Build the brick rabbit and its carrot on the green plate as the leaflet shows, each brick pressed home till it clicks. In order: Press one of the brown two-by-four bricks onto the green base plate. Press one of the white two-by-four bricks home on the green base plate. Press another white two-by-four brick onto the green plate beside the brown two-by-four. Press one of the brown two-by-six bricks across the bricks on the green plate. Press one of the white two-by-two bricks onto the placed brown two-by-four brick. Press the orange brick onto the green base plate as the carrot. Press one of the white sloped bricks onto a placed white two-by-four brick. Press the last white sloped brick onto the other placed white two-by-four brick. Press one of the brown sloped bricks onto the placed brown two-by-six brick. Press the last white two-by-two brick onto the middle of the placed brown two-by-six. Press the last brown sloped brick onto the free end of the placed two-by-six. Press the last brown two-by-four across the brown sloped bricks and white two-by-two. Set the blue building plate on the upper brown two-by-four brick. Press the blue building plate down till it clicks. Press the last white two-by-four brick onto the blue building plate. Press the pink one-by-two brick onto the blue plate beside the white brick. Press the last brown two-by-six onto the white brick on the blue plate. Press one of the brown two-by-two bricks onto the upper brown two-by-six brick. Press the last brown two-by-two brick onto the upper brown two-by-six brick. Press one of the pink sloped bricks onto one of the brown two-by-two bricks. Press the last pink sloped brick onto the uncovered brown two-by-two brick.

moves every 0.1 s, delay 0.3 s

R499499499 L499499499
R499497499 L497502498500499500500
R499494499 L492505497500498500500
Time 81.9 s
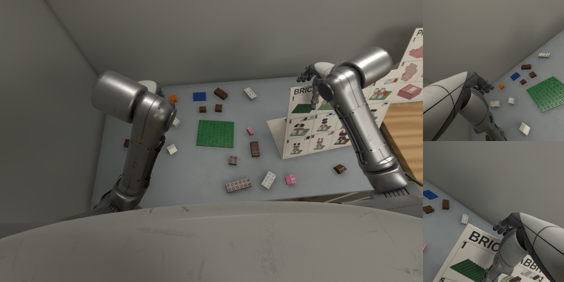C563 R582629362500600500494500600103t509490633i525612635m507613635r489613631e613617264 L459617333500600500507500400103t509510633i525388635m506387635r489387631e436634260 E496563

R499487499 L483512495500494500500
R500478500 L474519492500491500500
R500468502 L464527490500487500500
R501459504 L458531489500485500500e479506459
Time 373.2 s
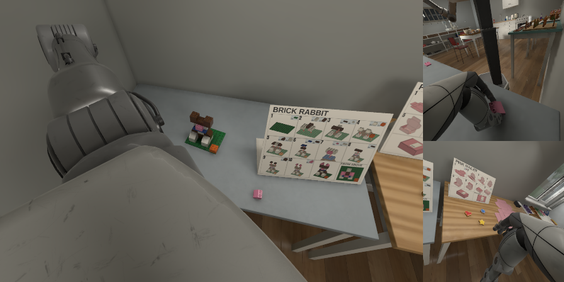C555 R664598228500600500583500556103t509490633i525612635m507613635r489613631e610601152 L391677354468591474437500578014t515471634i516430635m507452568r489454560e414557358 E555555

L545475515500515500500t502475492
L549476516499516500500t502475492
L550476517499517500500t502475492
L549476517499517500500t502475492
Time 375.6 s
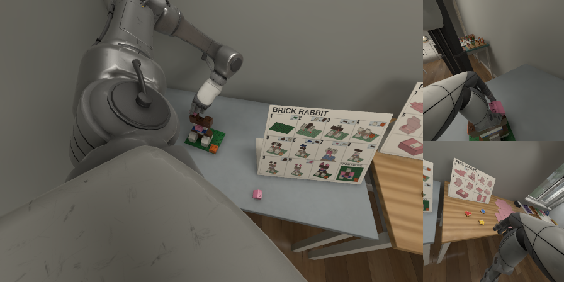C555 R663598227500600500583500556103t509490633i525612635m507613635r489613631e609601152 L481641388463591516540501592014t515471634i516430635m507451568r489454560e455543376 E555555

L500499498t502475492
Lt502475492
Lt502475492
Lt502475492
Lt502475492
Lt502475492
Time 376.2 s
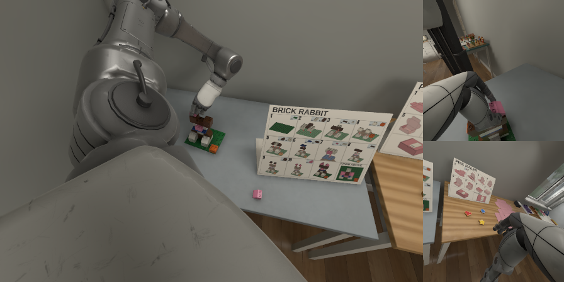C555 R663598228500600500583500556103t509490633i525612635m507613635r489613631e609601152 L481642388463591516540500592014t515471634i516430635m507451568r489454560e455544376 E555555

L500500499t501475492
L500502500501500501500t501475492
L500503499t501475492
L499503499t501475492
Lt501475492i504524492
L499500498t501475492
Lt501475492
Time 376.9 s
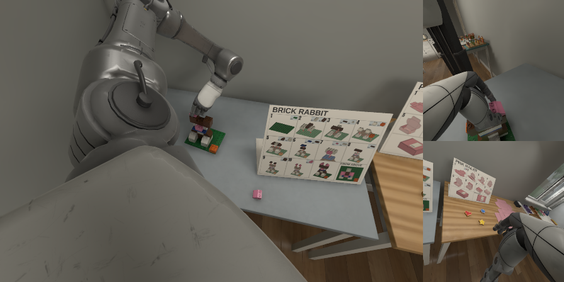C555 R663598228500600500583500556103t509490633i525612635m507613635r489613631e609601152 L481643388462591517540500592014t515471634i516430635m507451568r489454560e456545376 E555555

L498500500t501475492
L499500501t501475492
L501500501t501475492
L502500499t501475492
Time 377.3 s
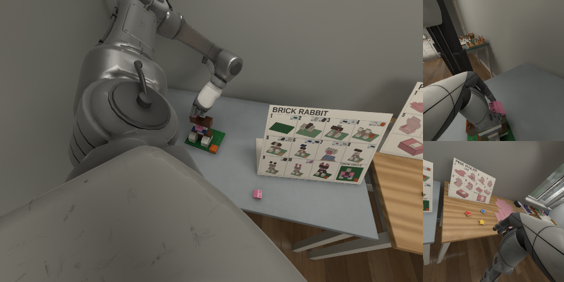C555 R663598228500600500583500556103t509490633i525612635m507613635r489613631e609601152 L481644388462591517540500592014t515471634i516430635m507451567r489454560e456545376 E555555

L501500498t501475492
L500501497t501475492
L499504498t501475492
L498507499t501475492
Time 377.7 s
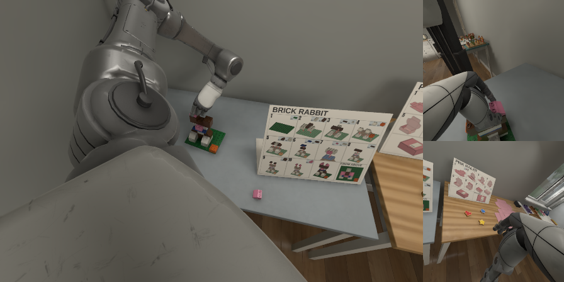C555 R663598228500600500583500556103t509490633i525612635m507613635r489613631e609601152 L482644388462591517540500592014t515471634i516429635m507451567r489454560e457545377 E555555

L498509499t501475492
L499508499t501475492
Lt502476492i504525491
Lt502476492
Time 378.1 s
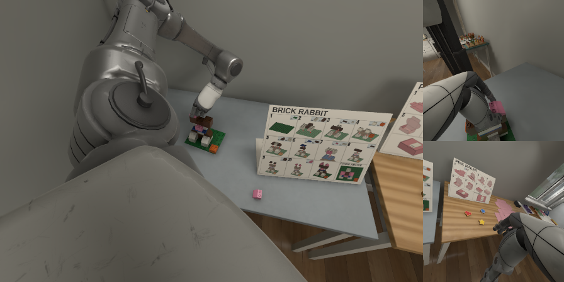C555 R663598228500600500583500556103t509490633i525612635m507613635r489613631e609601152 L481645388462591517540500592014t515471634i516430635m507451567r489454560e456546377 E555555

L499505500t502475492
L499503500t502475493
L499502500t502475493
Lt502475492
L499502499t502475492
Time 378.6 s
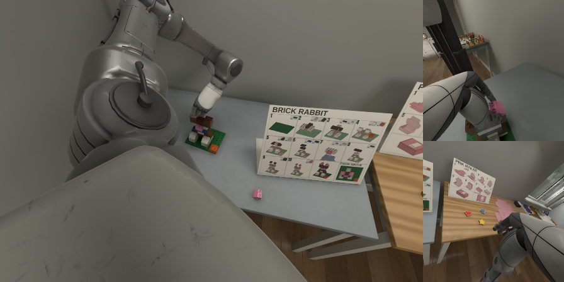C555 R663598228500600500583500556103t509490633i525612635m507613635r489613631e609601153 L482645388462591517540500592014t515471633i516430635m507451567r489454560e457546377 E555555

Lt502475492
Lt502475492
Lt502475492
Lt501487497i502513497
Lt500499500i500501500
L499501500t500501500i500499500
hold
Lt500501500i500500499
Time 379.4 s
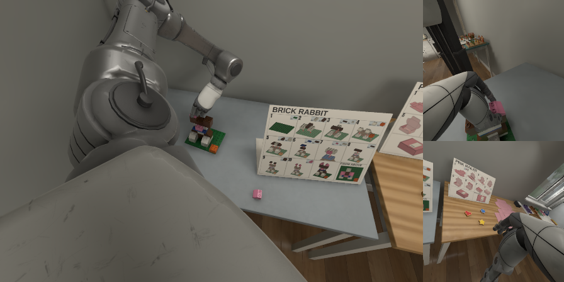C555 R663598228500600500583500556103t509490633i525612635m507613635r489613631e609601152 L481645388462591517540500592015t515472634i516430635m507451567r489454560e457546377 E555555

Li500500499
Lt499505500i500496500m500500501r500500501
Lt499505500i500492501m500501506r500502505
Li500494501r500501506
Lt500501500m500500506r500501506
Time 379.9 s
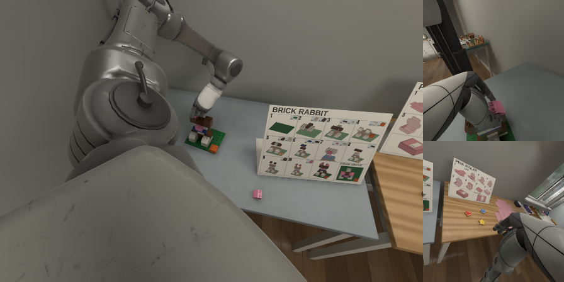C555 R663598228500600500583500556103t509490633i525612635m507613635r489613631e609601152 L481645388462591517540500592019t515474634i516427635m507451567r489454560e457546376 E555555

Lm500500506r500501506
Lm500501506
L500498498r500501503
hold
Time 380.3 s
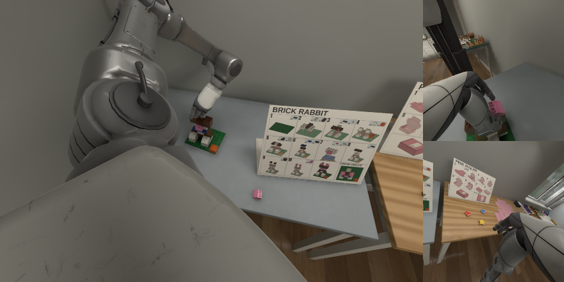C555 R663598227500600500583500556103t509490633i525612635m507613635r489613631e609601152 L481645388462591517540500592026t514479634i516420636m507452574r489455566e457546376 E555555

L500496499
L499493499
L499487499
L499480499
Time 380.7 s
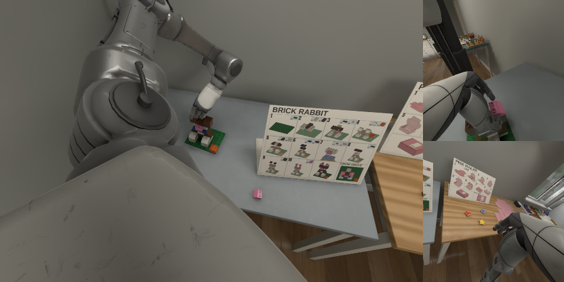C555 R663598227500600500583500556103t509490633i525612635m507613635r489613631e609601152 L481645388462591517540500592025t514478634i516420636m507453580r489457571e456546376 E555555

L502476497500500499500
L505477492499500498500
L511485484498499496500
L518497476497498493500
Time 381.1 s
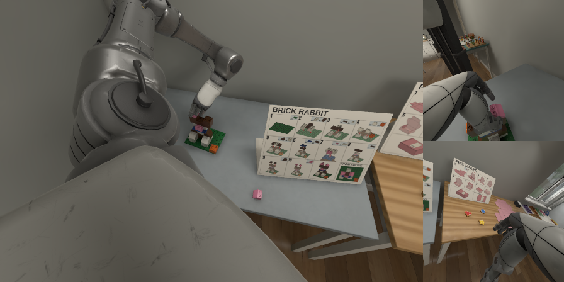C555 R663598227500600500583500556103t509490633i525612635m507613635r489613631e609601152 L481639388462591517540500592025t514478634i516420636m507453580r489457571e454541376 E555555

L524508468496497490500
L528516462495497489500e505509501
L530520459495497487500e506511502
L531522458495497487500e506515501
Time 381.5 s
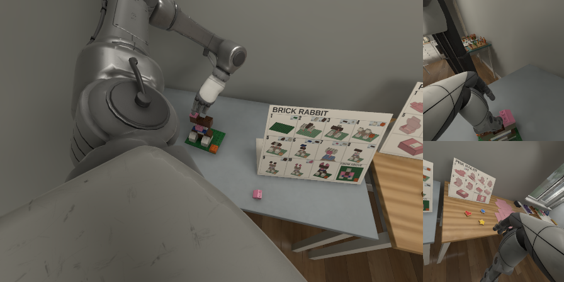C555 R663598228500600500583500556103t509490633i525612635m507613635r489613631e609601152 L486634383467593514539499592025t514478634i516420636m507453580r489457571e452539376 E555555

L531522457494496486500e506516501
L532522457494496486500
L531523457495496486500
L531523457495497486500
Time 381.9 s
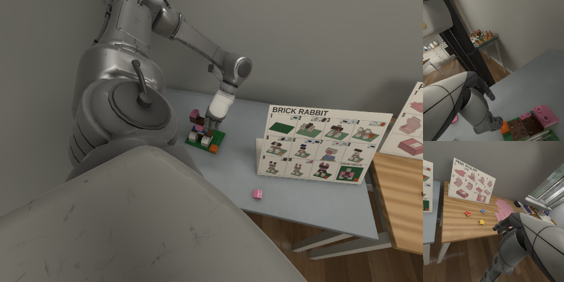C555 R663598228500600500583500556103t509490633i525612635m507613635r489613631e609601152 L499642367482598507535499594025t514478634i516420636m507453580r489457571e454543376 E555555

L531523458495497485500
L531523458496497485500
L531523457496496485500
L532523457496496485500
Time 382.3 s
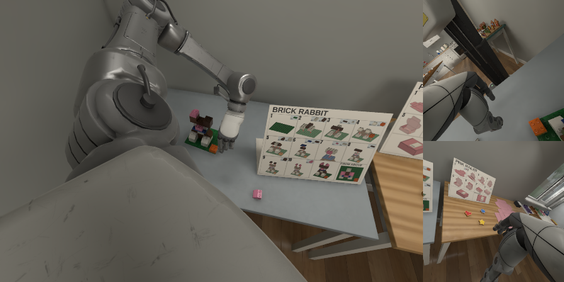C555 R663598228500600500583500556103t509490633i525612635m507613635r489613631e609601152 L512652349500600500530500595025t514478634i516420636m507453580r489457571e457551376 E555555

L531523457496497486500
L530523458497497486500
L527523462497497487500
L522522469498497489500
